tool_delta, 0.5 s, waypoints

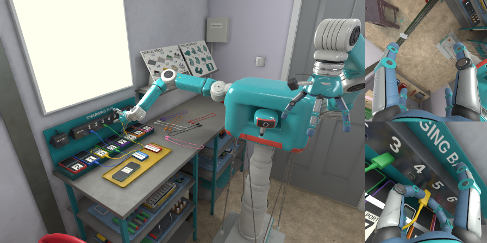R -424 582 1280, -76 43 50, 55 1 83, 11, tips 0 -12 112, 75 0 121, 0 12 111, -76 0 122. L 344 254 534, -1 100 0, -84 -1 55, 126, tips 0 73 123, 73 0 123, 0 -73 123, -73 0 123. Base. Camera 741, -1 42 91, 100 2 0

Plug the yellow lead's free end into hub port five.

R506502511499501501489t500524473i500500500m500467458 L501501500501500500500m500500500 B500500500
